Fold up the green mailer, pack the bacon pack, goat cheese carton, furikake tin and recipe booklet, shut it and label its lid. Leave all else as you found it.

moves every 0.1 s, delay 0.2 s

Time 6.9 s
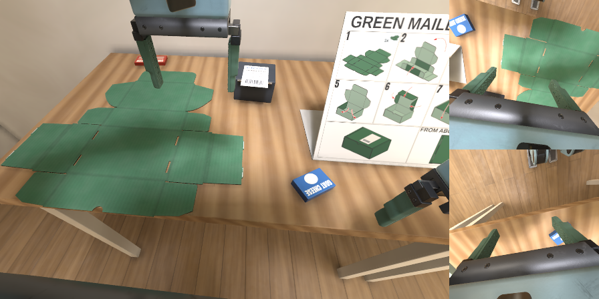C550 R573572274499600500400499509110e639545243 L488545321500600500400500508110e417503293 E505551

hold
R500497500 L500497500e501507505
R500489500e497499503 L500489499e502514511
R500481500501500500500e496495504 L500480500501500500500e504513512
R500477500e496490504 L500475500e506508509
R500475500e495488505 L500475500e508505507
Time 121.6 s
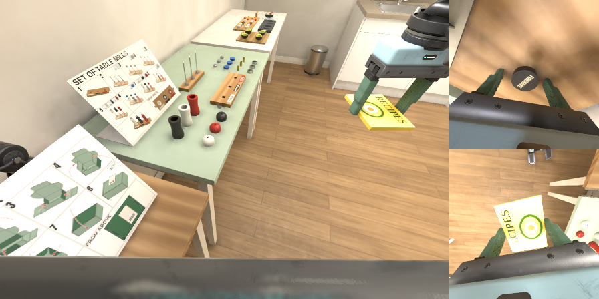C547 R576559330500600500400500500079e625508270 L363642334497599517402500480075e360559254 E501547

hold
hold
L500481500
L500461500
L500451500
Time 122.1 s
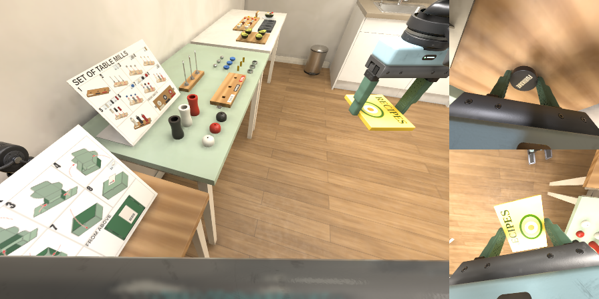C547 R576559330500600500400500500079e625508270 L363643334497599517402500480052e360559254 E501547

L501450499500501500500
L501447500500502500500
L501446500500502500500
L501446500499502500500
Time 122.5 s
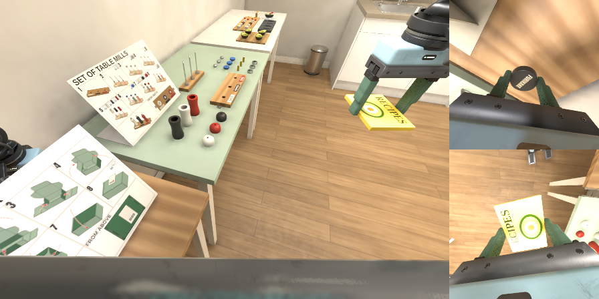C547 R576559330500600500400500500079e625508270 L363623334497598517402500480052e358553250 E501547

L501446500499502500500
L502446500500502500500
L503447500500502500500
L507448500500503500500
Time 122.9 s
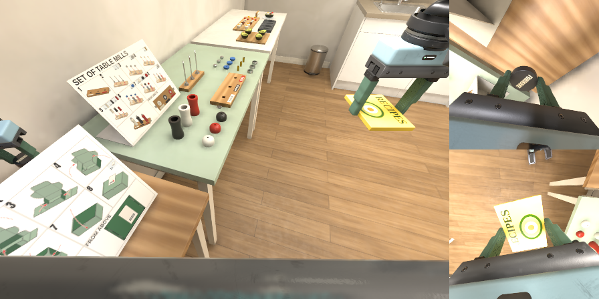C547 R576559330500600500400500500079e625508270 L364600334497599517401500483052e357549248 E501547

L512448500500503500500
L520452500500504500500e505489516
L529457500499504500500e506488517
L538465500499505500500
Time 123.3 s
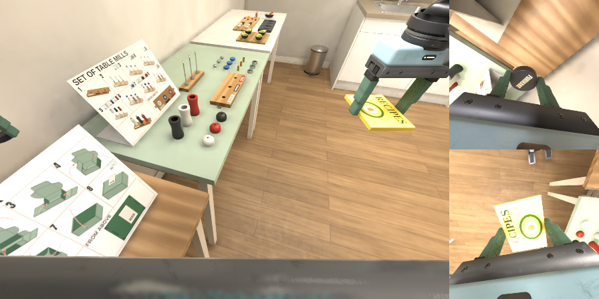C547 R576559330500600500400500500079e625508270 L367576334498598518401500487052e358546251 E501547

L545474500500505500500
L550482500500505500500
L553489500500506500500
L554494500500506500500
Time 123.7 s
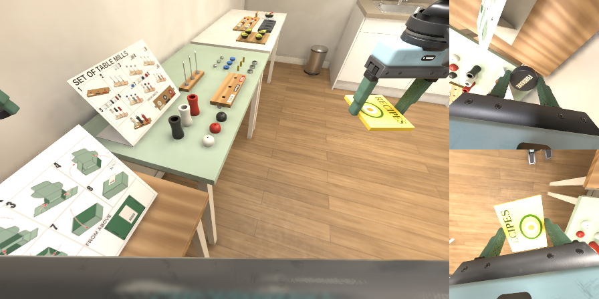C547 R576559330500600499400500500079e625508270 L380562334499599517400500494052e361542260 E501547

L554497500500506500500e513492523
L554499500500505499500e514488522
L555500500500505499500e516486522
L554502500500506500500e518487523
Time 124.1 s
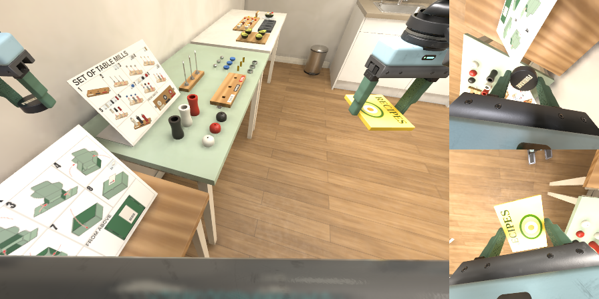C547 R576559330500600500400500500079e625508270 L406557334500598517400499503052e366539270 E501547

L553504499500506500500e521491525
L554508499499505499500e523496527
L554508500500505499500
L553511500500505500500
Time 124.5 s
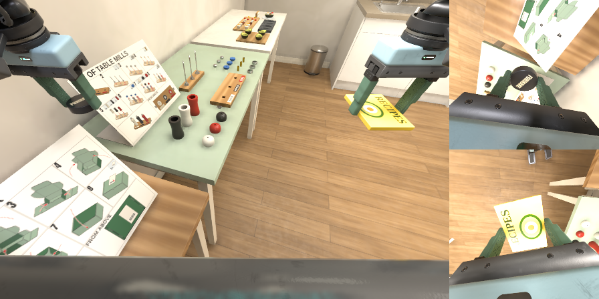C547 R576559330500600500400500500079e625508270 L430558334501599517401499511052e374534280 E501547

L553512499500505500500
L553513499500505499500
L549511500500504499500
L530507500
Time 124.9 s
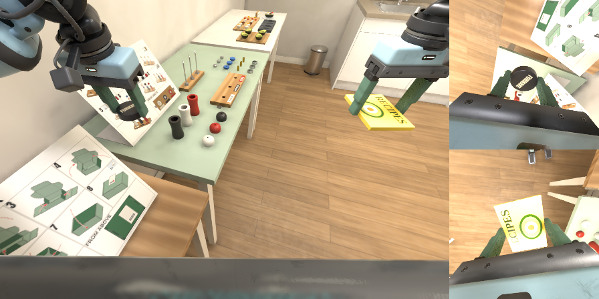C547 R576559330500600500400500500079e625508270 L453563334503599517402499519052e387534293 E501547

L510502500500501500500
L499500500
hold
hold
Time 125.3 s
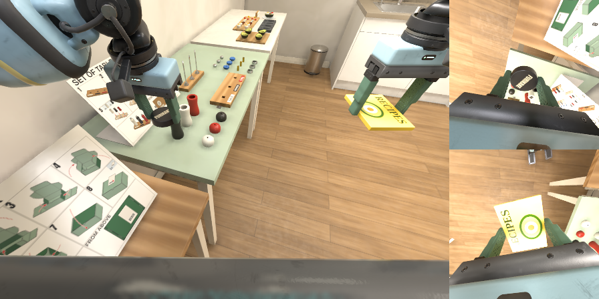C547 R576559330500600500400500500079e625508270 L467566334503599516403500522052e396534299 E501547

hold
B499500502
B497502507
B495504514
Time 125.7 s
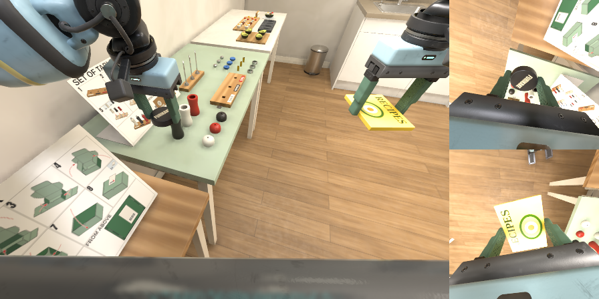C547 R576559330500600500400500500079e625508270 L467566334504599516403500522052e396534299 E501547

B492507521
B488509528
B485510536
B482512543
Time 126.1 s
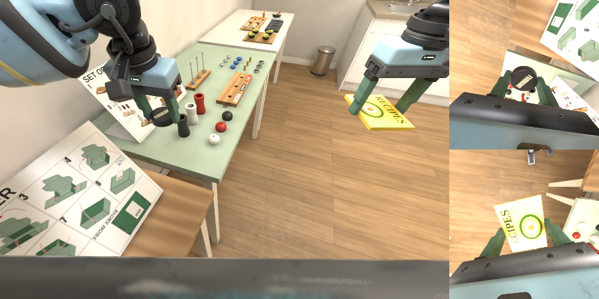C547 R576559330500600500400500500079e625508270 L467566334504599516403500522052e396534299 E501547

B480514549
B478515554
B475516560
L500500499 B473518565
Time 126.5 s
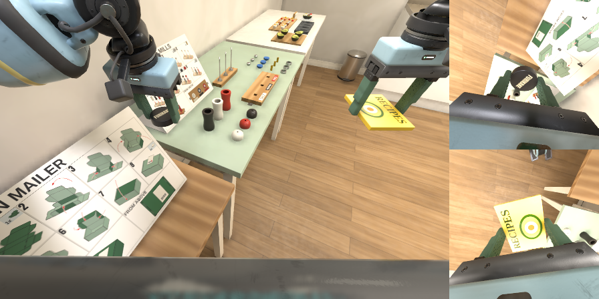C547 R576559330500600499400500500079e623508271 L467566334504599516403500522052e393534296 E501547

B471519569
B469520573
B468521576
B467521579
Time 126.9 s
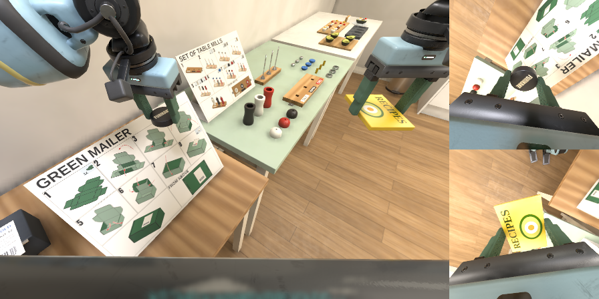C547 R576559330500600499400500500079e625508270 L467566334504599516403500523052e396534299 E501547

B466522581
B465522583
B465522584
B465522584
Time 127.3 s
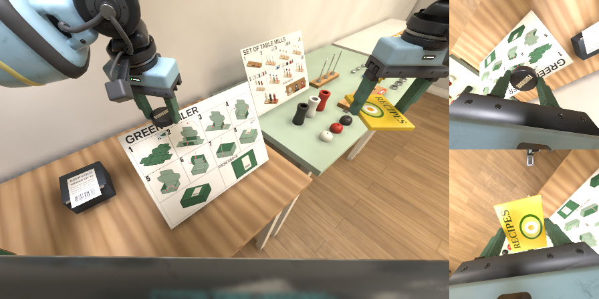C547 R576559330500600499400500500079e625508270 L467566334504599516403500523052e396534299 E501547

B465522583
B466522581
B467522579
B468521577
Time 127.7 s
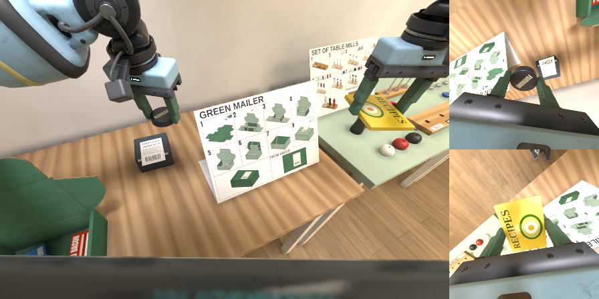C547 R576559330500600499400500500079e625508270 L467566334504599516403500523052e396534299 E501547

B469520575
B470519571
B472518566
B474517561
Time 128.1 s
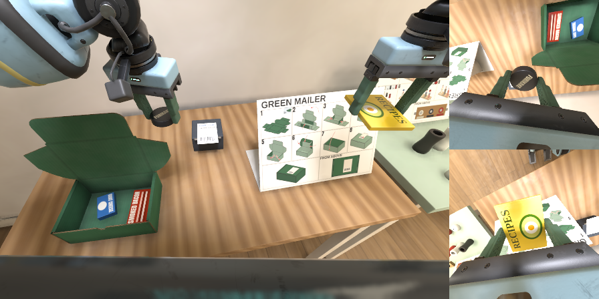C547 R576559330500600499400500500079e623508272 L467566334504599516403500523052e393534294 E501547

B477516556
B480514550
B482512544
B485511538
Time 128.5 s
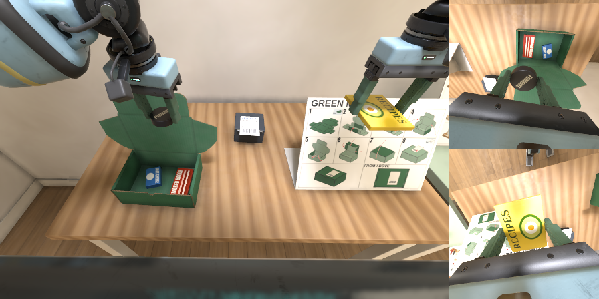C547 R576559330500600500400500500079e625508270 L467566334504599517403500523052e396534299 E501547

B488509531
B490507523
B493505516
B497502509
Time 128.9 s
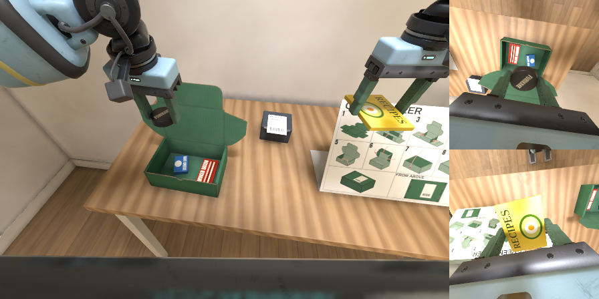C547 R576559330500600500400500500079e624508271 L467566334504599517403500523052e395534298 E501547

hold
hold
hold
hold
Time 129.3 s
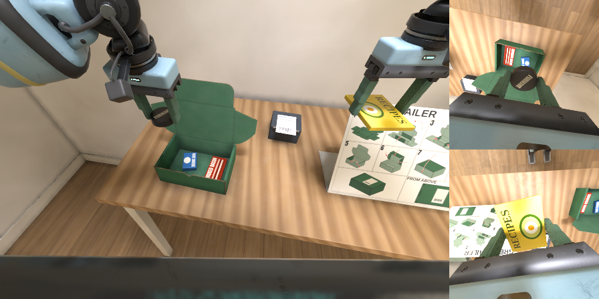C547 R576559330500600500400500500079e625508270 L467566334504599517403500523052e396534299 E501547

hold
R500503500e502508504 L500503500
R500511502499500500500e507525511 L500511502499500500500e501516507
R501521503498500500500e511543519 L500521502498500500500e501531514
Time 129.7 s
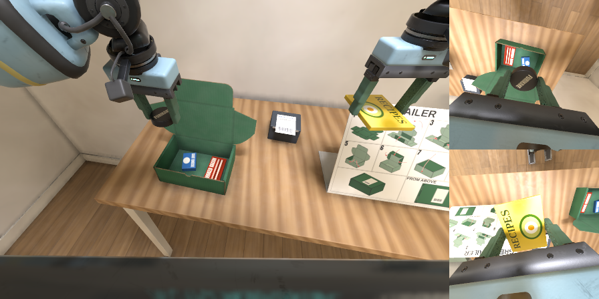C547 R576559330500600500400500500079e625508270 L467566334504599516403500523052e396534299 E501547

R500526503498500500500e512552520 L501526502498500500500e500538517
R500527500e511555518 L500527501e500539516
R500520499e508546513 L500520499e500532513
R501519498e506540511 L500518498e500529511
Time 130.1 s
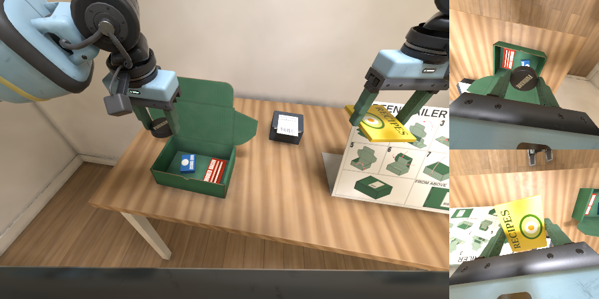C547 R576563324500600497400500500079e629519270 L467570328504599513403501522052e396541297 E501547

R500516499e504535510 L500516499e501527510
R500516500e503532509 L500516500e501525509
R499515500501500500500e502532508 L500516500501500500500e501525509
R500518499e502536509 L500518499e502528509
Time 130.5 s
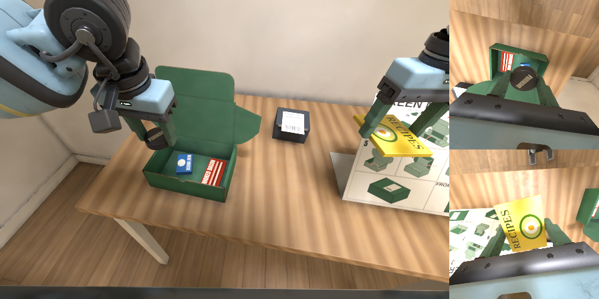C547 R576561315500600497400500500079e632527267 L467568319504599514403501523052e396544294 E501547

R500517499e501537510 L500517499e503528509
R500516499501500500500e499537511 L500515499501500500500e504527508
R500512499e498533510 L500512500e504523507
R500506499501500500500e498521507 L500506500501500500500e504515506
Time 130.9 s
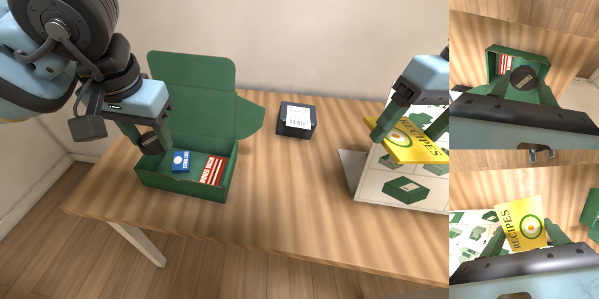C547 R576558309499600498400499500079e632531264 L467565313504599515403500522052e397545292 E501547

hold
hold
hold
L500502500
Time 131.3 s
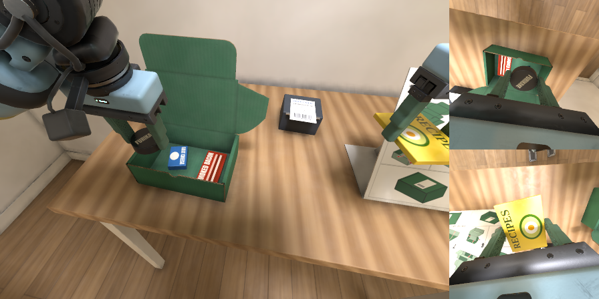C547 R576553306500600499400500500079e632533264 L467560309504599516403500523052e398544291 E501548

hold
R491504502500501500500e497496504 L500506508e497497498
R472510505500504500500e489488512 L501517526e495494497
R457515507500505500500e482480518 L501526540e495489497
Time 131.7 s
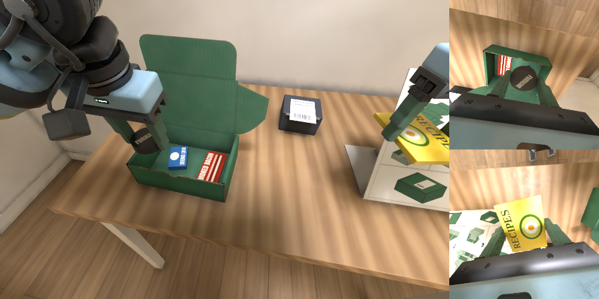C547 R576553306499600500400499500079e632533264 L467560309504599516403500522052e398544291 E501547

R452518508500506500500e477481522 L501529545e497486498
R453517508501506500500e474489525 L501527546e503489501
R453517508501506500500e471496528 L502527546501501500500e509500505
R453517508500506501500e469501528 L502523537
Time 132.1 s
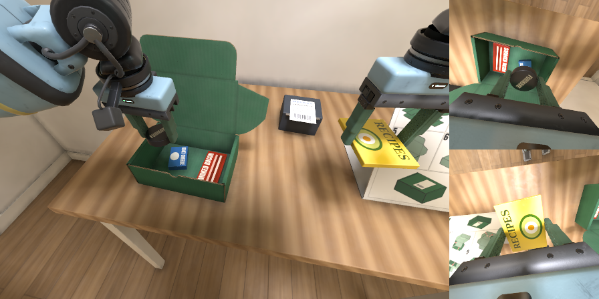C547 R563558308500600499400500506079e625527271 L467568322504599516403500522052e397539290 E501547

R453517508500506501500e465500527 L501513519
R453517508500506500500
R453517507500506500500 L500500499
R462513506501505501500
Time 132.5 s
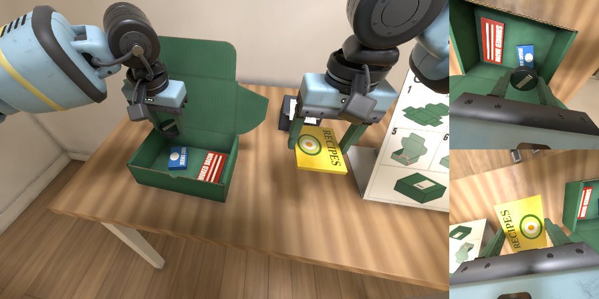C547 R543566311500600500401500515079e611526283 L467579339503599516403500523052e401540292 E501547

R481507504
R496502501
hold
hold
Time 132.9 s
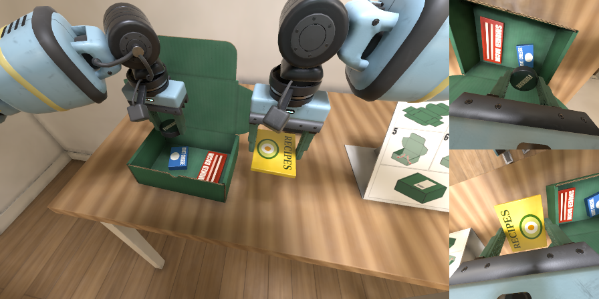C547 R525572314500600500403500523079e599527291 L467579339504599517403500523052e401540292 E501547

hold
L500519501
L500538501
L500546501
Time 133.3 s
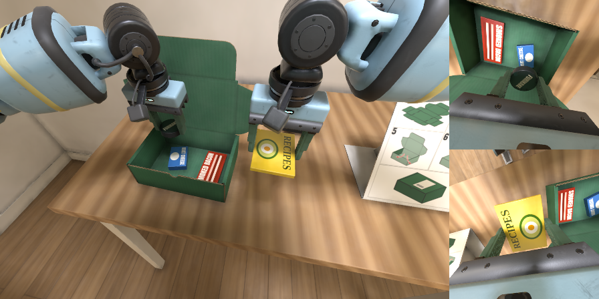C547 R525572314500600500403500523079e598527291 L467579339504599517403500523052e400540292 E501547

L500543500
L500535500
L500524500
L500512500
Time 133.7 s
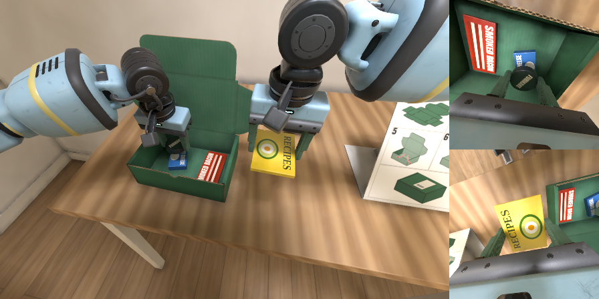C547 R525572314500600500403500523079e598527291 L468596339504599516403500523052e400549291 E501547

hold
hold
hold
L500500500500500500514
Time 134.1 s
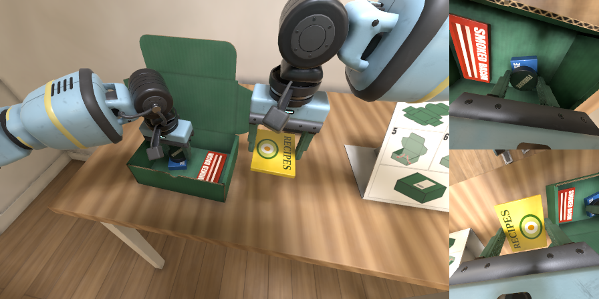C547 R525572314500600500403500523079e598527291 L467603339504599517403500523052e399552291 E501547

hold
hold
hold
L500488500
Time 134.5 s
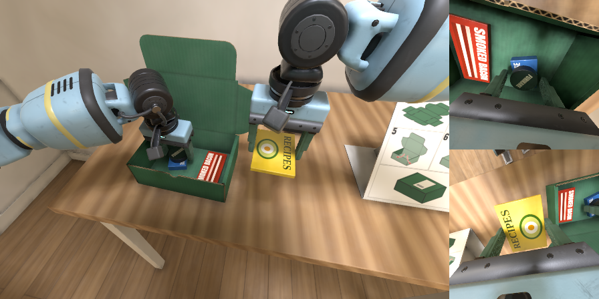C547 R525572314500600500403500523079e598527291 L467603339504599517403500523066e399552291 E501547

L500466500
L498450500500499500500
L494447500500498499500
L481459500498492499500
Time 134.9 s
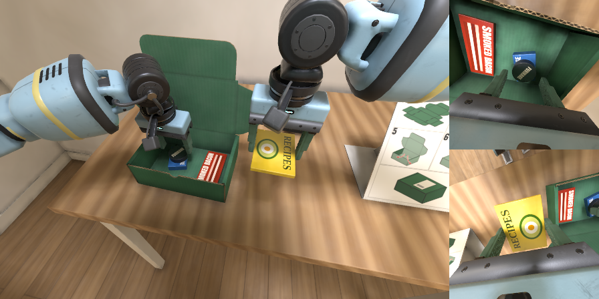C547 R525572314500600500403500523079e598527291 L467593339504599517403500523066e399549291 E501547

L463476501497484499500
R490502504 L451488503496479498493
R473506511 L446492504496477497500
R460508516 L448490508496476498500
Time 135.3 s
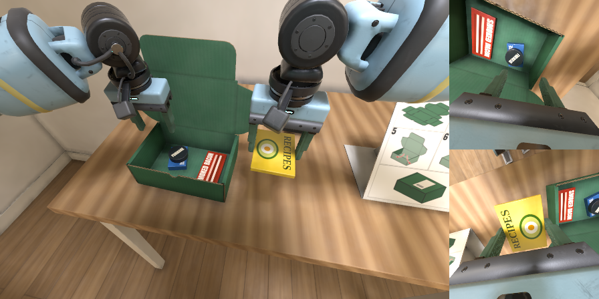C547 R524572314500600500403500523079e598527291 L456578339503599515400502506064e395541289 E501547

R457509518e455499514 L451486513495475498500
R458509518500500500500 L456479518495474498494
R458509518 L460473522496474498500e501483499
R458509518 L466470524496475498500e509479505
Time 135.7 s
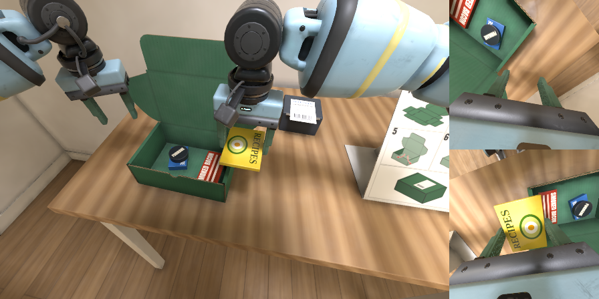C547 R508576321500600500403500523079e584528296 L434573344503600509405505469054e386540282 E501547

R457509518 L470468526496475498500e515474507
R467507514 L479470525496474498493e523475513
R484502507 L491472522496473498500e529478514
L510480517496473498500
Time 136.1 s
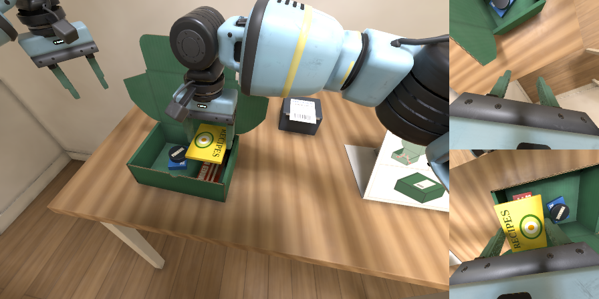C547 R490580328500600499403501523079e563530299 L419560354504600503424506435047e389531284 E501547

L530487511496473498500e532487515
L545492507496474498494e531487511
L551495503496476498500
L542496501497482498500
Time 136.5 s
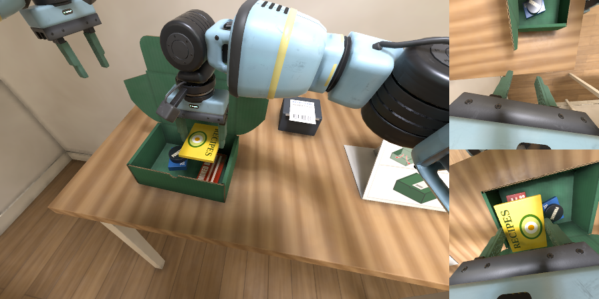C547 R487581329500600500403500523079e559530299 L424552360508600499452503412046e402524291 E501547

L521500500
L504501500500498500500
hold
hold
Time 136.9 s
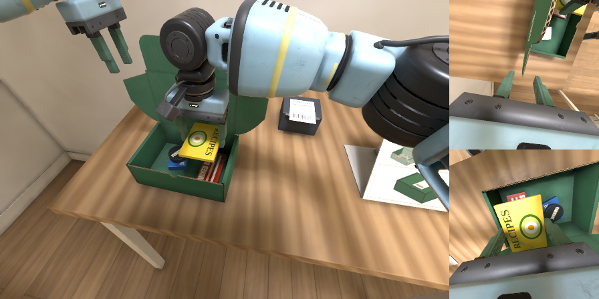C547 R488580329500600500403500523079e559530299 L440550361510599497476500403040e412521294 E501547

R501515501
R501530501
R501536501
R500534501
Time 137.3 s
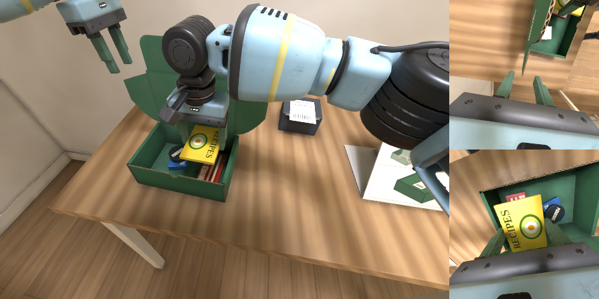C547 R488583330500600500403500523079e559531299 L440550361510599497477500403040e411521294 E501547

R500533500
R500531500e498514501
R500524500
R500516500
